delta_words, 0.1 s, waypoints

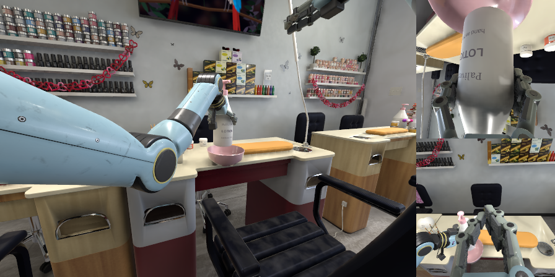R 246 -237 544, -37 16 91, 93 0 38, 0. L 68 78 685, 28 60 75, -94 1 35, 82. Head 26 12. Camera 253, 0 21 98, 100 0 0

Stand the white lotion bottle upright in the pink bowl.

R right 0 tipaway 0 L right 16 down 25 near 7 cw 8 close 25 E501502
